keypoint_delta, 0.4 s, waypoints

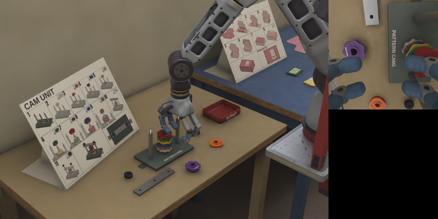R 54 859 1351, 0 100 0, -71 0 70, 48, tips 19 -32 130, 18 32 131, -18 32 130, -18 -32 130. Base. Camera 1746, 0 49 87, 100 -1 0

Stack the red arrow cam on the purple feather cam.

R455484544504500498496500503t500500500i500500500m500500500r500500500 B500500500
